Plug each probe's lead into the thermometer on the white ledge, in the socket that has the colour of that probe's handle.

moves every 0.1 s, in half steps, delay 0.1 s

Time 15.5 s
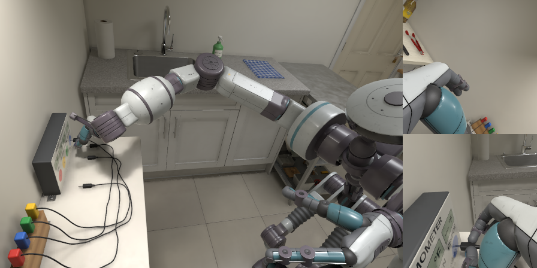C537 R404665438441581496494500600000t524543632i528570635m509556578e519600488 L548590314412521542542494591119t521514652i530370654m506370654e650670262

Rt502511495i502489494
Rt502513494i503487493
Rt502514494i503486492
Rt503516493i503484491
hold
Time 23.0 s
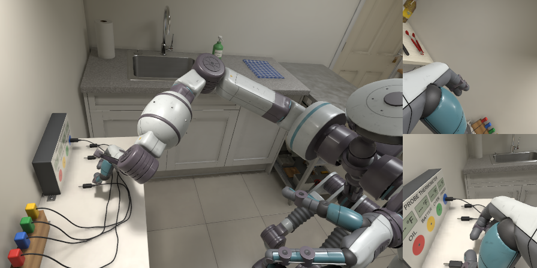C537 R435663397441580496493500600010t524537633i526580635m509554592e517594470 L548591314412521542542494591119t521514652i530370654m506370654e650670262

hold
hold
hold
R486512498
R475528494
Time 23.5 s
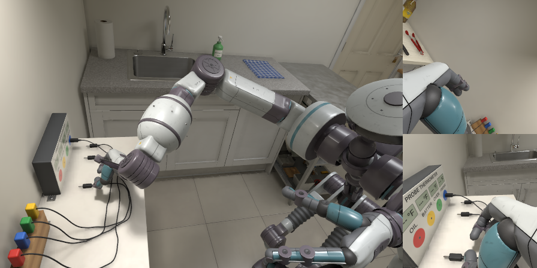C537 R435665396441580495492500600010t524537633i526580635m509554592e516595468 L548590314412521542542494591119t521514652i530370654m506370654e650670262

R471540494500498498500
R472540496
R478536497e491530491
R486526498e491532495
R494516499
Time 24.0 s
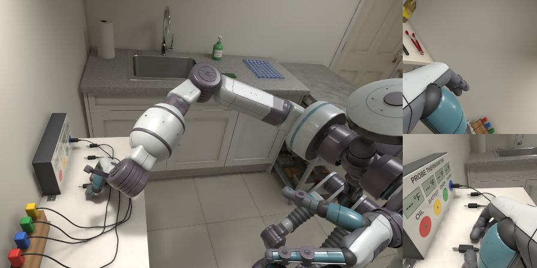C537 R428675394442581495492500600010t524537633i526580635m509554592e515600463 L548590314412521542542494591119t521514652i530370654m506370654e650670262

hold
R500502500
Rt500501500i500498500
Rt500505500i501495500
hold
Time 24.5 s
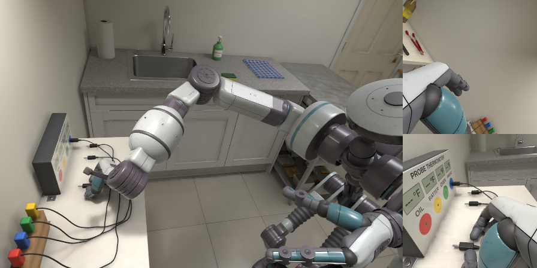C537 R428675394441581495492500600009t524537633i526579635m509554592e514602463 L548590314412521542542494591119t521514652i530370654m506370654e650670262

Ri501495500
Ri500495500
Rt499502500i500495500
Rt499502500i500495500
Ri501497499
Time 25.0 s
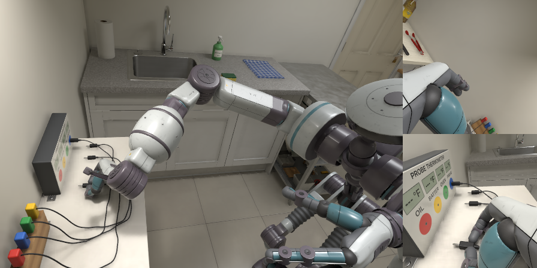C537 R428675394441581495492500600001t525542633i527572636m509554592e514602463 L548590314412521542542494591119t521514652i530370654m506370654e650670262

Rt501508496i502491495m500500497
Rt501515493i503485491m500499496
Rt502515493
Rt501511495i502489494m500500496
Rt501508497i502492496m500500496
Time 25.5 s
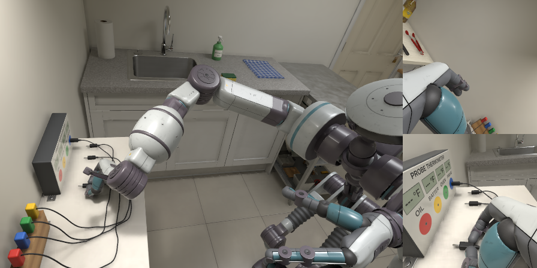C537 R428676394441581495492500600000t525543633i527570635m509553589e514602463 L548590314412521542542494591119t521514652i530370654m506370654e650670262

Rt500507497m500500496
Rm500500496
R498498502m500500496
R497482508
R493464517t501507497m500501497
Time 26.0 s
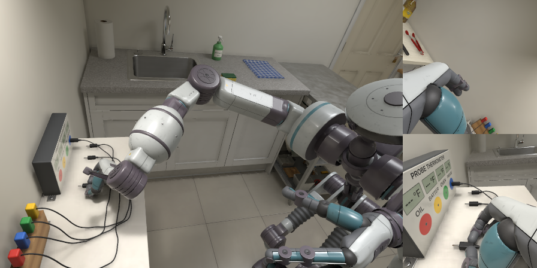C537 R428675395442581495492500600000t524543633i528570635m509554582e514602463 L548591314412521542542494591119t521514652i530370654m506370654e650670262

R484452536500500498500
R474454555
R460466561500500498500m500501498
R453480556500498498500
R452492535
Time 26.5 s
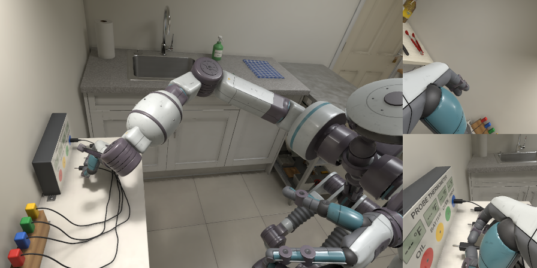C537 R421665406443582495491500600000t524543633i528570635m509555579e516598471 L548590315412521542542494591119t521514652i530370654m506370654e650670262

R461498520502500500500t501508497
R477502507
R492500501500500500500t501507497
hold
hold
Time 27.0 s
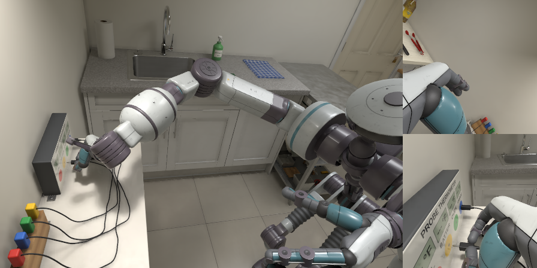C537 R414665410444583495491500600000t524543633i528570635m509555578e516599472 L548591314412521542542494591119t521514652i530370654m506370654e650670262

R498500500500500498500
R494500499503502494500
R490500497
R488498496
R488500498
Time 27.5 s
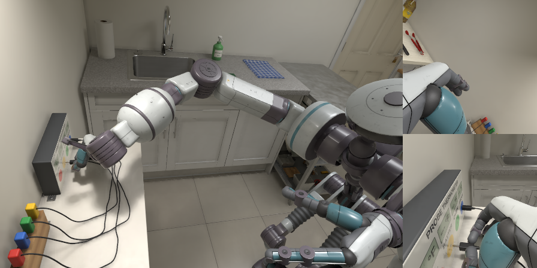C537 R413664410446584497492499600000t524543633i528570635m509555578e515599470 L548591314412521542542494591119t521514652i530370654m506370654e650670262

R490500499
R494500499
hold
Rt503509496i501491495
R498502500t503511495i501490494
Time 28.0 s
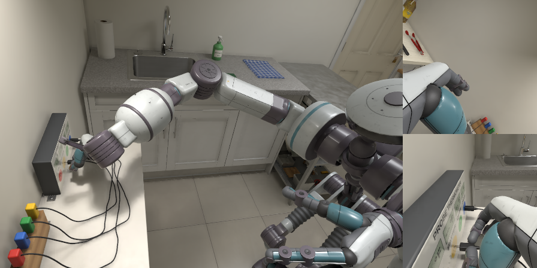C537 R411664410446584497492499600000t524543633i528570635m509555578e515599468 L548590314412521542542494591119t521514652i530370654m506370654e650670262

Rt503514493i502486492
R494502499t504521488i504480487m500500501
R490502499t505525486i505477484
R490502499
Rt504520490i504481489
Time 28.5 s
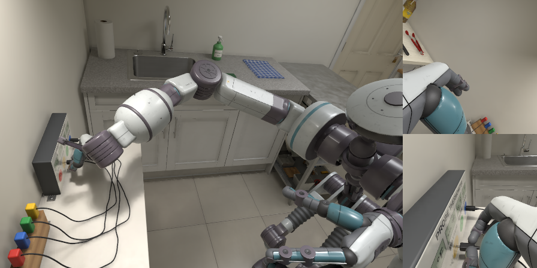C537 R410664409446584497492499600000t524543633i527570636m509555579e515600468 L548590314412521542542494591119t521514652i530370654m506370654e650670262

Rt501507497i501493497
R496502499t500499500i499500500
R496502499i500501500
Rt500498500
Ri500501500
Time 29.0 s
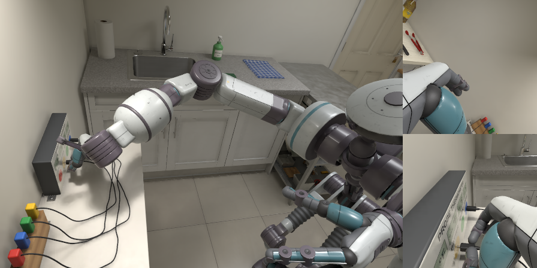C537 R410664409446584497492499600001t523542633i527571636m509555579e515600467 L548590314412521542542494591119t521514652i530370654m506370654e650670262

Rt501497500i500503500
Rt501497500i500503499
hold
Rt500499500i499502500m500499504
R502500500t500501500m500500507
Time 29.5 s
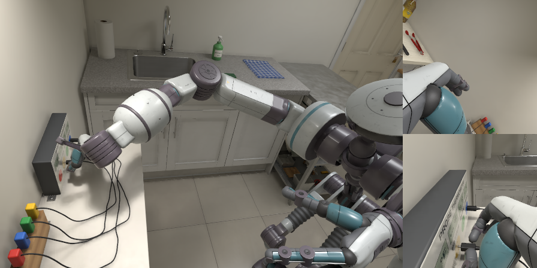C537 R410664409446584497492499600005t524539633i527574635m509555579e515600467 L548590314412521542542494591119t521514652i530370654m506370654e650670262

R516504502t500502500i500501500m500500507
R528506504m500500508
R521504505m500500506
R510500503m500499505
hold
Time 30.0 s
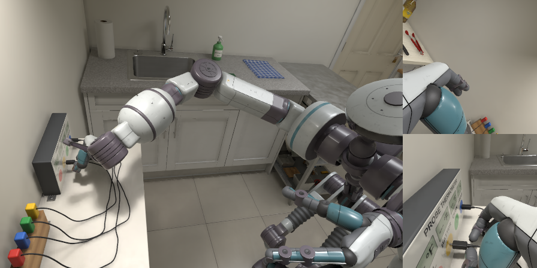C537 R414665410445584496492499600004t524541633i527575635m509555590e515599470 L548590315412521542542494591119t521514652i530370654m506370654e650670262

R498500498500500498500t500501500i500498500m500500502
R498500500t500505500i500495500
R500500500
Ri500495500
Rt500503500i500495500
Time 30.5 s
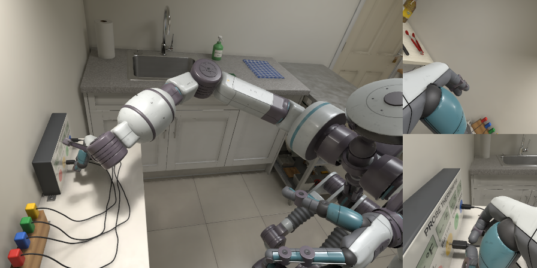C537 R414665410446584497492499600000t524544633i527571635m509554593e515599470 L548590314412521542542494591119t521514652i530370654m506370654e650670262

Rt500498500i501495500
Rt501503498i501496498
Rt502514493i503487492m500500497
Rt504524487i505480486m500499496
Rt504527485i504476483
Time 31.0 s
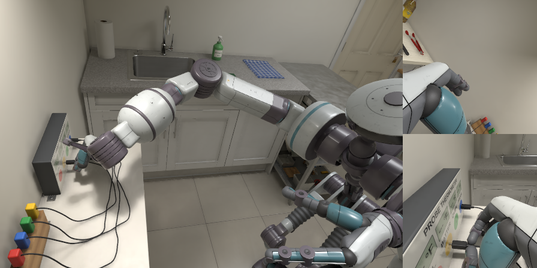C537 R414665410446584497492499600000t524544633i529568636m509555591e515599470 L548590314412521542542494591119t521514652i530370654m506370654e650670262

Rt504527484m500500496
R494502497i506475482m500500496
R488502496t505527483m500500496
R482502495i506474481m500500496
R479502495
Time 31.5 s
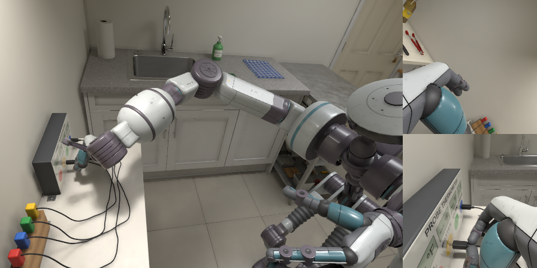C537 R413665410446584497492499600000t522546634i527569637m509554585e515599469 L549590315412521542542494591119t521514652i530370654m506370654e650670262

R477504492m500500496
R475506492
R475506492m500500497
hold
R488508498m500501498
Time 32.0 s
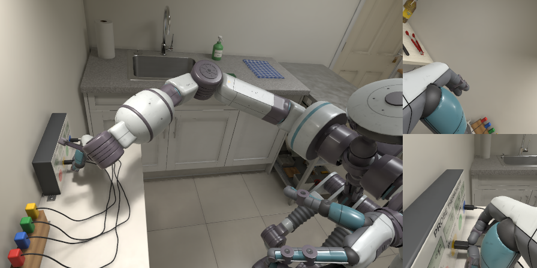C537 R412664409446584497492499600000t520546633i527570637m509554580e515600467 L549590314412521542542494591119t521514652i530370654m506370654e650670262

R492508499
R494508499
hold
hold
R496506499
R500506500t506521488i505479486m500501500
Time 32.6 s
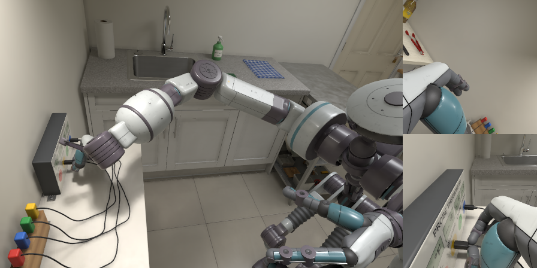C537 R412665409446584497492499600000t521546633i527569637m509555579e515599468 L549590314412521542542494591119t521514652i530370654m506370654e650670262

R502506500t502507497i502492496m500501500
Rt499500500i500501500m500499500
R502504500t499499500m500499500
Rt499498500
R506502503i499502500
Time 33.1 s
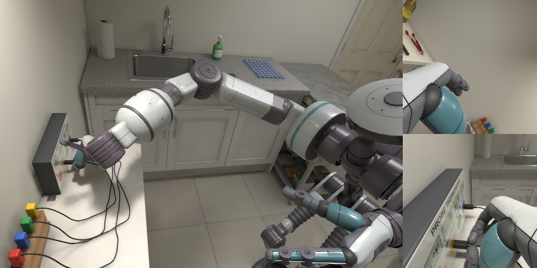C537 R412665409446584497492499600000t521546633i527570637m509555579e515599468 L548590314412521542542494591119t521514652i530370654m506370654e650670262

R510498503t499496500i499504500
R523484510500500502500t501494500i499508499m500500504
R535470520t502491500i499509499m500500507e509490546
R545468537497502504500t503494500i500506499m500499510e513488563
R548480556497502506500t502498500i500503499m500499509
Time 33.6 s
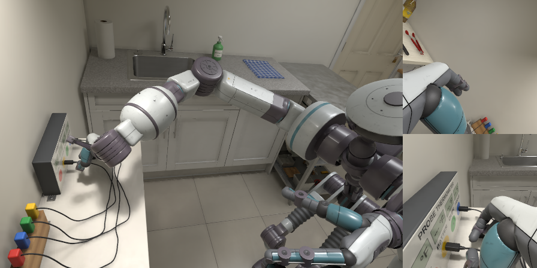C537 R417662411445584496491499600006t522539634i526577636m509554582e516598474 L548591314412521542542494590119t521514652i530370654m506370654e650670262

R542496567i500500499m500500507
R534512570499500504500
R517526559
R506530543500502502500
R501520522
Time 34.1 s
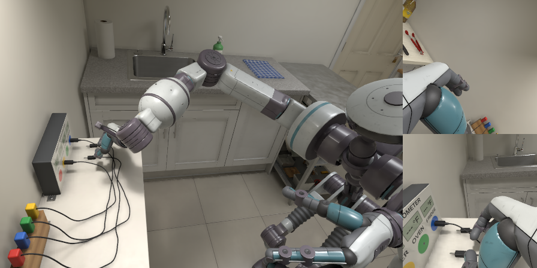C537 R427662427441581495492500600009t524537634i526580635m509554592e521598494 L548590315412521542542494590119t521514652i530370654m506370654e650670262

hold
hold
hold
R488514498
R477530494
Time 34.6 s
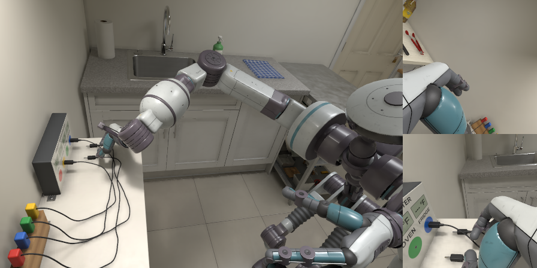C537 R427664430441581496493500600009t524537634i526580635m509554592e522599496 L548590314412521542542494591119t521514652i530370654m506370654e650670262

R473542494
R475542492502498500500
R481536495
R488526498
R494514499
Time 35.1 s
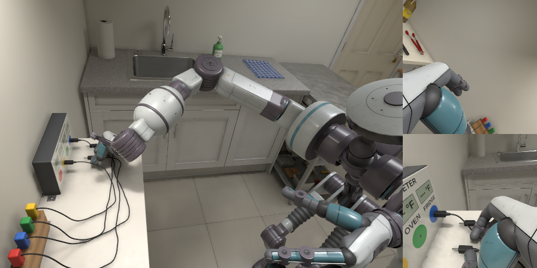C537 R421674428441581496492499600009t524537634i526580635m509554592e519602490 L548591314412521542542494591119t521514652i530370654m506370654e650670262

hold
hold
Rt500501500i500498500
Rt500504500i500495500
Ri501495500
Ri501495500
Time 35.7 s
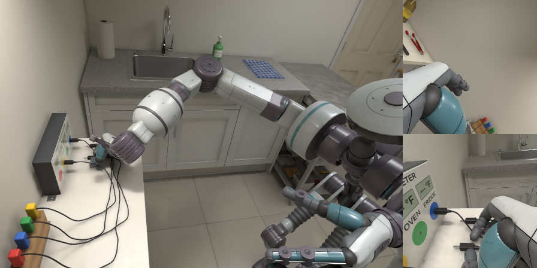C537 R420675428441581496492499600007t524538633i526578635m509554592e518603490 L548590314412521542542494591119t521514652i530370654m506370654e650670262

Rt500503500i501495500
Ri501495500
Rt499503500i500495500
Rt500502499i500497499
Rt500509496i501491495m500500497
